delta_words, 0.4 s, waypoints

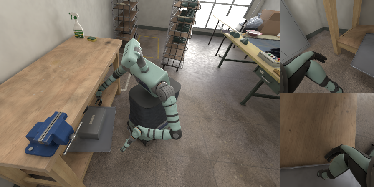R -454 1208 1094, -46 75 -48, 52 66 54, 39, tips 13 14 105, 18 65 105, 4 65 105. L -69 1075 524, -36 89 28, 39 -12 91, 81, tips 13 11 103, 18 -90 104, 4 -90 105. Camera 1490, 4 67 74, 100 -7 0

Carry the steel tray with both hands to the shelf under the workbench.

R right 44 up 31 near 15 tipnear 4 cw 2 tipright 3 close 17t500510500i500490500m500491500 L right 0t499500500i500500500m500500500
